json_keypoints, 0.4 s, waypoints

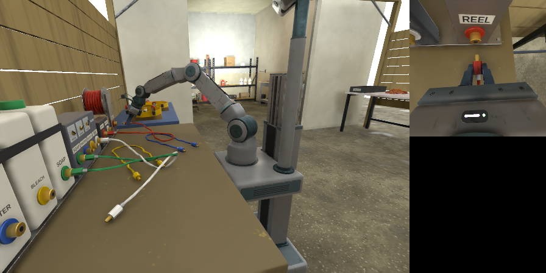R 652 -429 75, 53 -15 -83, 1 -98 18, 21. Base. Camera 410 800 350, -19 -93 -32, -98 21 -3
{"arm": {"points": [588.3, -410.5, 175.2, 652.2, -408.5, 71.7, 652.4, -448.5, 79.1]}, "base": [0.0, 0.0, 0.000]}

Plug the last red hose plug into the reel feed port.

{"arm": {"points": [594.4, -410.1, 178.0, 658.4, -418.5, 76.4, 658.5, -438.1, 80.0]}, "base": [-0.1, 0.0, 0.000]}
